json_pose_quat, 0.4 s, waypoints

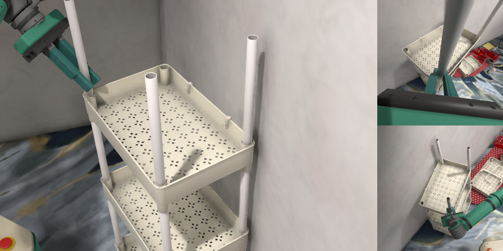R 310 -274 669, 5 -73 -68, -99 -10 3, 18. Camera -337 -875 1368, 63 34 -70, 48 -88 0
{"arm": {"position": [0.310, -0.274, 0.669], "rotation": [0.279, 0.683, -0.611, 0.288], "gripper": 0.018}}

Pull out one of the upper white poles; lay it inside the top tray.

{"arm": {"position": [0.313, -0.261, 0.672], "rotation": [0.271, 0.675, -0.616, 0.303], "gripper": 0.000}}
